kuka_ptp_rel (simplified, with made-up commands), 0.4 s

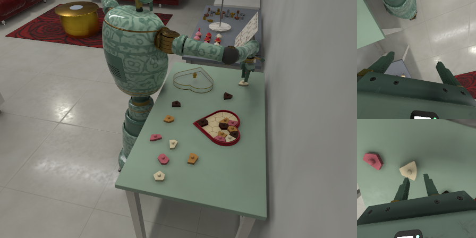R joints 86 66 -94 80 -119 92 20, 485 -474 935, -1 0 -100, -55 -83 1, 37. L joints 169 60 -137 123 163 -113 86, 334 299 1220, 0 0 -100, 0 100 0, 110. Torso joints 359. Base. Camera -805 -1167 1842, 53 52 -67, 71 -70 1

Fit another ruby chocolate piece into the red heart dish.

R: PTP_REL {A1 0.28, A2 -19.58, A3 1.88, A4 -24.86, A5 0.50, A6 2.79, A7 6.87}
